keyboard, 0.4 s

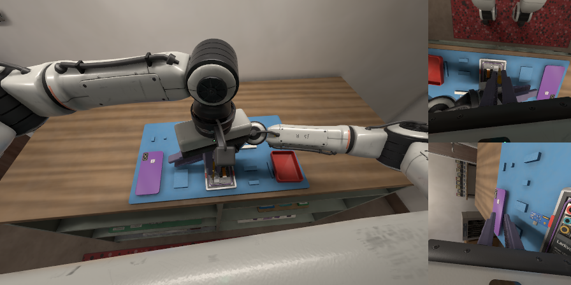R -122 452 252, -90 43 -8, 43 90 3, 20. L -2 373 188, 0 100 0, -95 0 -32, 10. Base. Head -8 54. Camera 507, 0 81 58, 100 0 0

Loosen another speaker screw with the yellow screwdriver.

L> d1 w1 q51 x10
